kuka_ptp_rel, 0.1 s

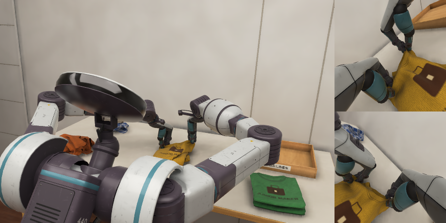R joints 133 28 -91 79 75 -59 31, 949 -12 871, 1 0 -100, 91 42 0, 0, tips 21 48 154, 32 63 155, 6 62 153. L joints 139 40 -105 92 72 -53 46, 906 129 824, 1 0 -100, -97 25 -1, 0, tips 21 -44 153, 30 -64 154, 6 -62 154. Torso joints 232. Base. Camera -482 -473 1487, 88 37 -30, 40 -92 3

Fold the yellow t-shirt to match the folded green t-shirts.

R: PTP_REL {A1 0.22, A2 0.66, A3 0.42, A4 0.95, A5 -0.21, A6 0.09, A7 0.42}
L: PTP_REL {A1 0.45, A2 0.24, A3 0.44, A4 0.37, A5 -0.05, A6 -0.42, A7 -0.01}
